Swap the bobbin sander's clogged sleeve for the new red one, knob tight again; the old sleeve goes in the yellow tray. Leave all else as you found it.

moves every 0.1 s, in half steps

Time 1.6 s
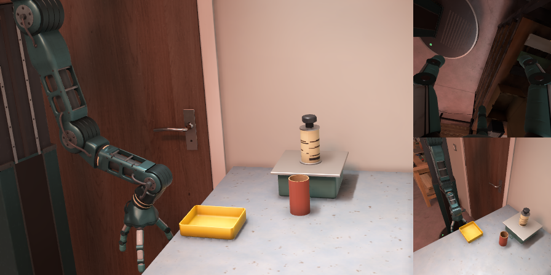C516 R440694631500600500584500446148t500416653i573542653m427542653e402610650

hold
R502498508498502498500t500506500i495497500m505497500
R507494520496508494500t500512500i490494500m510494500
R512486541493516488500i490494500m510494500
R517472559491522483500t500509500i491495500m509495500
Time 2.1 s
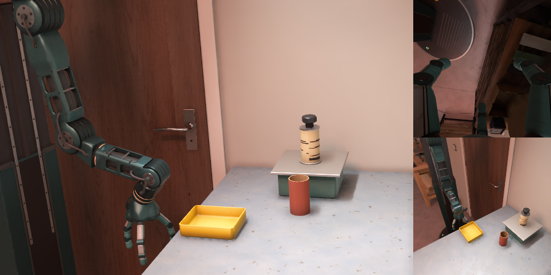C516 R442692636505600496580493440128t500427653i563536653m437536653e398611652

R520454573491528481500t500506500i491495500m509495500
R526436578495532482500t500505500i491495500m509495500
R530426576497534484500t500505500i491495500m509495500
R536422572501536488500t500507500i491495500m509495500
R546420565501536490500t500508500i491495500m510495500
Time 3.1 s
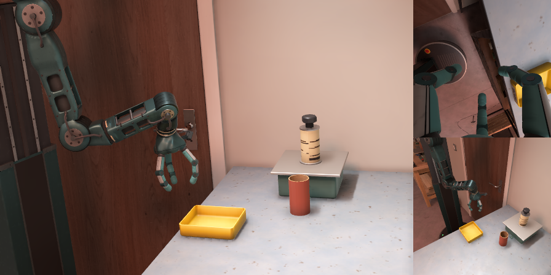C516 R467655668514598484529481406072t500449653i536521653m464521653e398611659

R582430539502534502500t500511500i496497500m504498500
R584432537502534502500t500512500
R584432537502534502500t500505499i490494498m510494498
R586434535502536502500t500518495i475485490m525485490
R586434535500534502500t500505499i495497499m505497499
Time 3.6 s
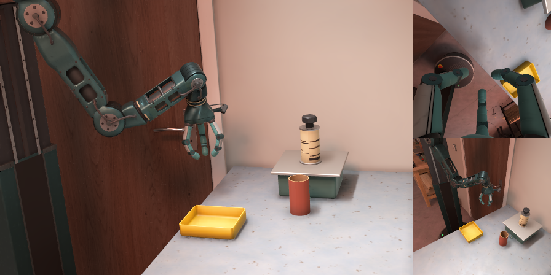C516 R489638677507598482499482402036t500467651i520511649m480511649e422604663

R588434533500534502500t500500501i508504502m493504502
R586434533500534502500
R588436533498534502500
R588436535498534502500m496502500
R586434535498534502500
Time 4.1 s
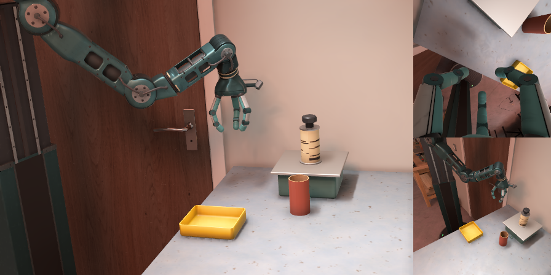C516 R512621686498598480470480407058t500462653i532519653m468518653e445587669

R586434533498534502500
R582436533496532502500
R573444528496528500500
R559456521496522500500
R545468517498516500500
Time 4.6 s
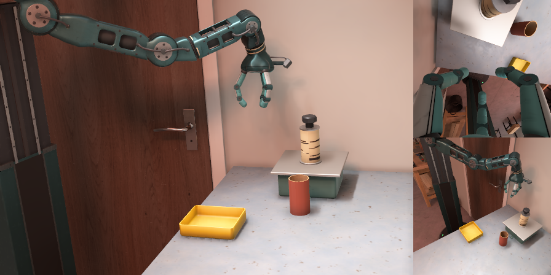C516 R530607692490597478448476418059t500462653i533519653m467519652e462559676

R533476512498512500500
R520486507500508498500
hold
R502500500
hold
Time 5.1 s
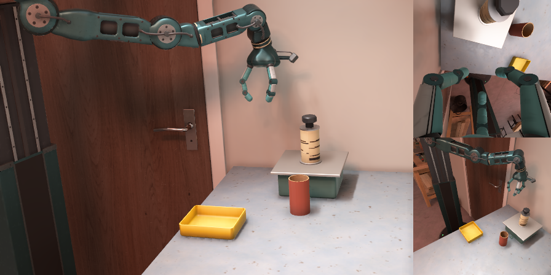C516 R534604694490597478444476421059t500462653i533519653m467519652e465548678

hold
hold
B505500500
B517500500
B533500500
R508504494500500502500 B547500500
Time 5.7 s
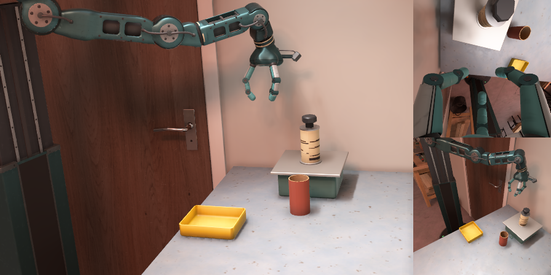C516 R537603692491597478444476420059t500462653i533519653m467519652e471548674

B556500500
B559500500
B556500500
B547500500
R490494505 B533500500
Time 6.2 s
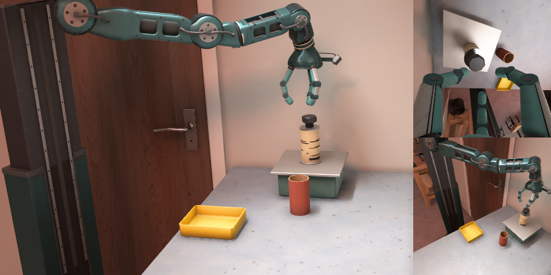C516 R564605675489597478444476420059t500462653i533519653m467519652e495546659

B516500500
hold
hold
hold
hold
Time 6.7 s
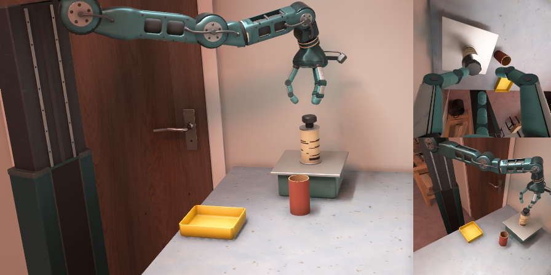C516 R565604674490597478444476421059t500462653i533519653m467519652e498547657

hold
R504520504500500498500
R499536514
R493546520500500496500
R495544514502500494500
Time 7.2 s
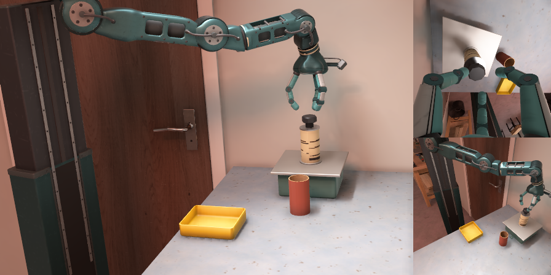C516 R566610675491597478444477421059t500462653i533519653m467519652e497550658

R498548506
R500544500502500496500
R502528498
R500512500500500498500
hold
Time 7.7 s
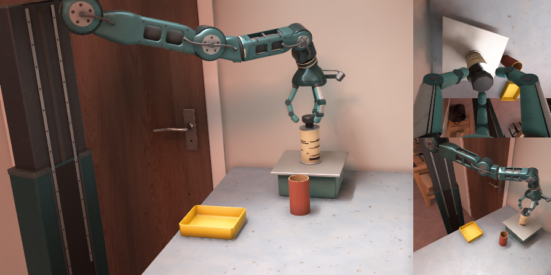C516 R566618676494598479443479420059t500462653i533519653m467519652e495555658

hold
hold
hold
Rt500505500i495497500m504498500
hold
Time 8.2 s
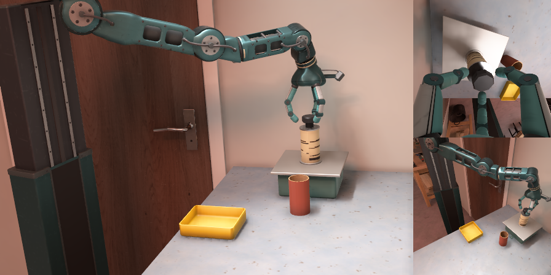C516 R565618676494598479443479420057t500463653i532519653m468519652e495555658

Rt500505500m504498500
Rt500505500i495497500m504498500
Rt500505500i495497500m504498500
Rt500505500i495497500m504498500
Rt500503500i499500500m504498501
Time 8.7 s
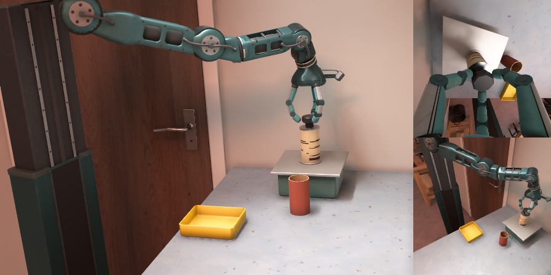C516 R565618676494598479443479420043t500471653i526515653m474515652e495555658

Rt500500499i500500499m504498500
Rm504498500
Rt500507498i491495497m507496497
Rt500521492i474485488m522487488
Rt500532484i462478475m535480476
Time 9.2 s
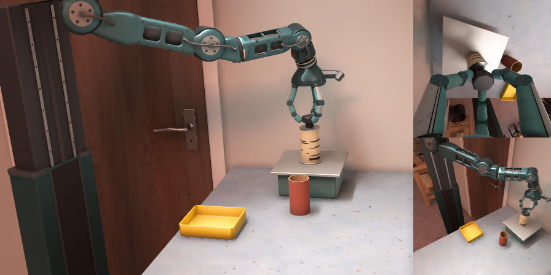C516 R565618676494598479443479420038t500473652i525514652m477513652e495555658

R500498500500496500500t500534481i459476470m538478471
R500498500498490500500
R500498500498480500500
R498498500496470500500
R498498500496458498500
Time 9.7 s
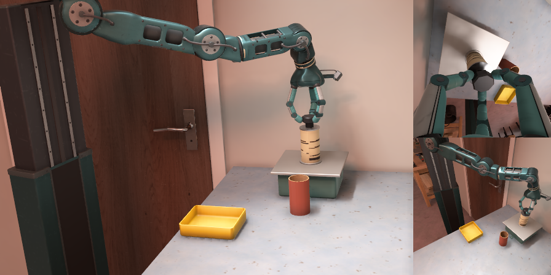C516 R565619676497597477456478413037t500473652i525514652m478513651e495555658

R498498500494446498500
R496496500492428498500
R496496500488402497500
R496498498488386497500
R496496498486378497500
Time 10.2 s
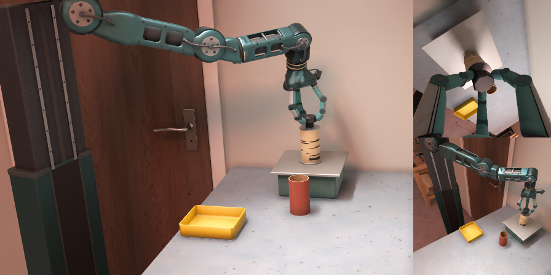C516 R565619676519595476529471409037t500474651i525514652m478513651e495556658

R496496498486378495500
R498496498486378495500
R498494498488380495500
R498494498488380497500t500530484i459476470m537479473
R498494498486378497500
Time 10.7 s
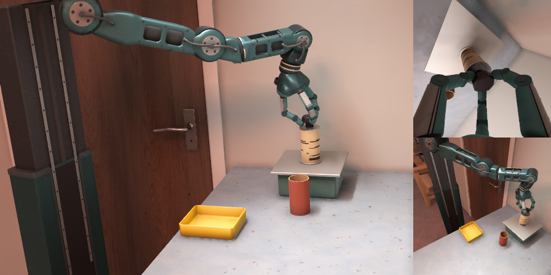C516 R565619675538593499591463484035t500475651i525514652m478513651e495555658

R498494498486378495500
R498494498486380495500
R500494498486380495500m538479471
R500492498484378495500
R500492498484378495500m539479471
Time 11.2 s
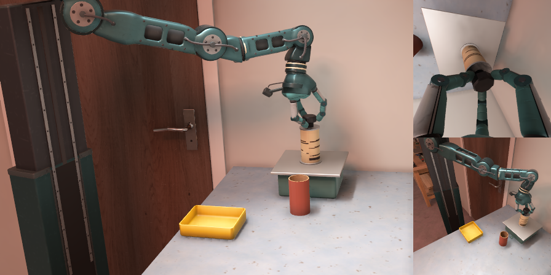C516 R566619675526593527555463575035t500476651i524514651m478513652e495555657

R500492498484380493500i460477471m539479470
R500492498484380491500i461477472m539479470
R500492498484378491500m539479469
R502492500484378491500i461478473m540479469
R502492500484378491500m540479470
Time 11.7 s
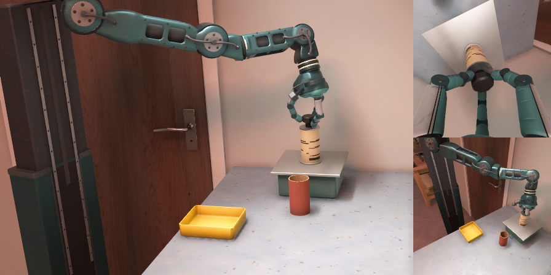C516 R566619676496595530459471587036t500474651i523513650m478513652e496553658

R502492500486378491500i462478474m539479469
R500492502486378491500m539479470
R500492502489378489500t500532482i462478475m539479470
R500492502491392489500m539479470
R500492500493414490500m539479471
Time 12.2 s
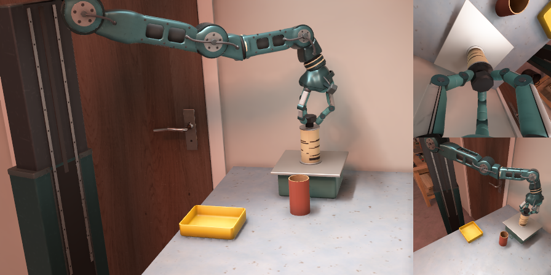C516 R566619676479598506403478513036t500473652i523513650m478513651e496553658

R502492500496444492500m538480471
R502492498498474494500m538480471
Rm538480472
Rm538480472
Ri462478475m538480472
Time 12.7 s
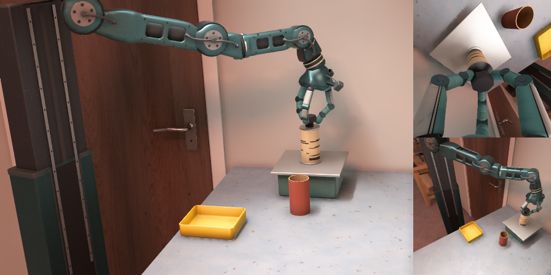C516 R565619676479598500402479496036t500473652i524514650m478512651e496552658

R494496498500500500500
hold
Rt500533481i461478473
hold
hold
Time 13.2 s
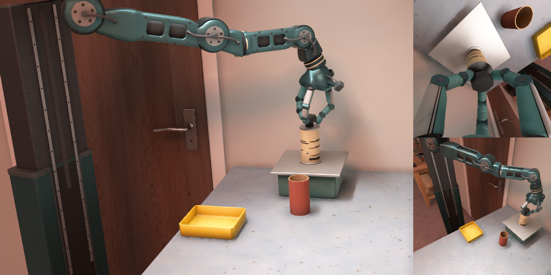C516 R565619676477597500403477496036t500473652i523514650m478512651e497549659

R498494496502504494500t500524488i471483484m528484483
R500492496504506492500t500508497i491495497m509495496
R500492496503506490500t500499500i500500501m500500501
R500494496502508492500t500499500m499500500
R502494496502512496500t500499499i501500500m499500500
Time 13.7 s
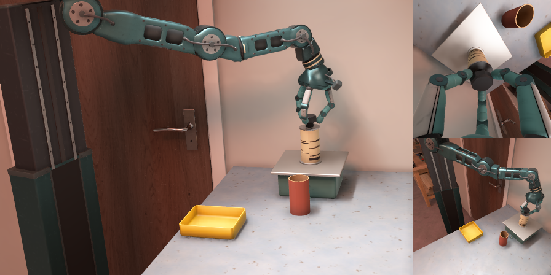C516 R565618676481598502402481500042t500469653i525515652m476514652e495555658

R502498496502520498500t500500499i501501499m499501499
R502500498504538500500t500496499i505503499m495503499
R500502498506560500500i505503500m495503499
R498500496508588502500t500496500i504502501m495503500
R496500496510610505500
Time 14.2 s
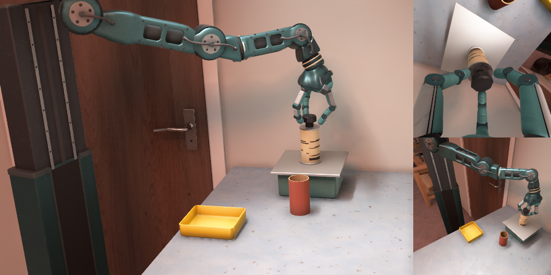C516 R566618675485597516415479548053t500465652i530517651m470517652e495554658

R496500496510620505500m499501501
R496500498510622505500i500500501
R496500498510624503500
R494498500512624503500
R494500500512624503500
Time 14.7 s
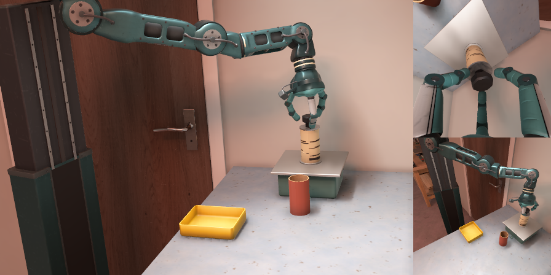C516 R565618675510595531502469595054t500465652i530517653m469518653e496552658

R494500502512624503500
R494500502510624505500
R494500504510622505500
R496498504510622503500
R496500504510624503500
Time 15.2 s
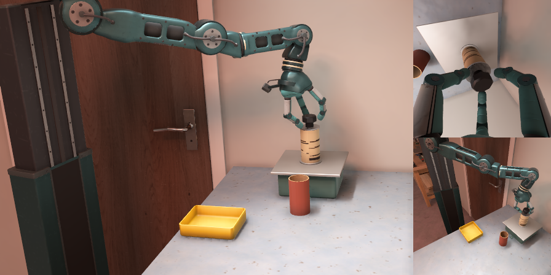C516 R565618676534593513584463539054t500465652i530517653m469518653e496551659

R498500502512624503500
R500498502512624503500
R502500502512624503500
R504498502512624503500
R504500502512624503500
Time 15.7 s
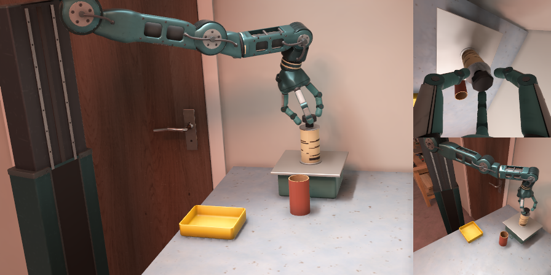C516 R565618676531594484572466439054t500465652i530517653m469518653e496551659

R504500502512624505500
R504500502512624505500
R506498500510624503500
R506500498510622503500
R506500500510622503500
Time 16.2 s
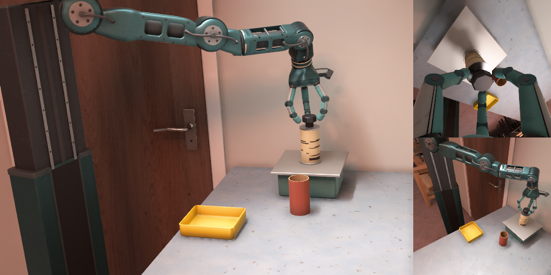C516 R565618676502597474478475406054t500465652i530517653m469518653e497549658

R506500498510624501500
R506500498510620501500
R504500498510602501500
R502498498508578500500
R500500500504544500500
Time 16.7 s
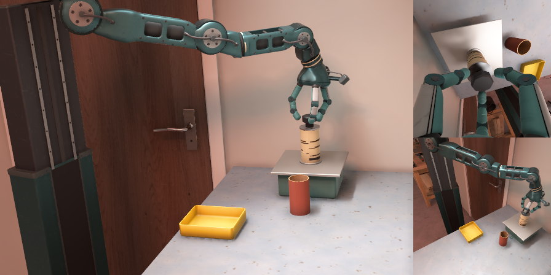C516 R566618676483598489413480455054t500465652i530517653m469518653e496551658

hold
hold
hold
R500500500500498500500t500502500i497498500m503498500
R500500500500496500500t500504500i495497500m505497500
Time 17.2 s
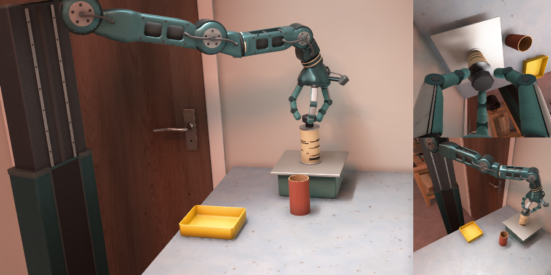C516 R566618676483598490412480457051t500466652i529517653m470517653e496551658

R500500500498494500500t500504500
R500500500498494500500t500504500i495497500m505497500
R498500500500492500500t500504500i495497500m505497500
R498500500500486500500t500504500i499500500
R498500500496466500500t500502500m500500499
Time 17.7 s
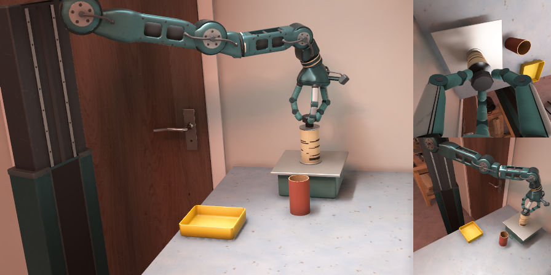C516 R566618676484598487416480449042t500471653i525515653m475514653e496551658

R498500502494440500500t500505498i491495496m508495496
R496502502490410497500t500510496i484491493m514492493
R494500502490390495500t500513495i481489491m518490492
R494500502490378495500t500514495i480489491m519489492
R494500502490376497500t500515494i478487489m520488491
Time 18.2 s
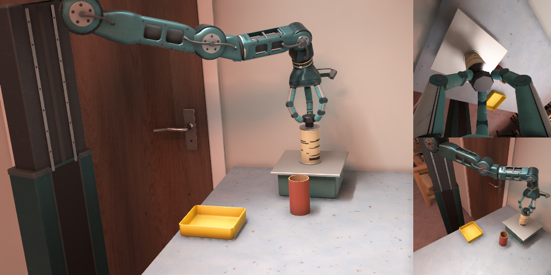C516 R565618676506596474485475404039t500472652i524514653m477514652e495554658

R494500500488376497500
R494500498488376495500
R494500498488376495500
R494498496486376497500
R494498496486376497500
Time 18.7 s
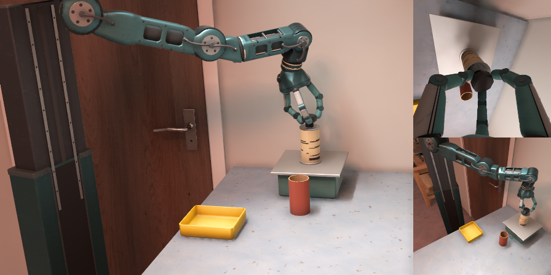C516 R565618676533593486576465445038t500473651i524514653m477513652e495555658

R496498496486376497500
R496496496488376495500
R496496496488376495500
R498496494486378497500
R500496494486376497500m521489489
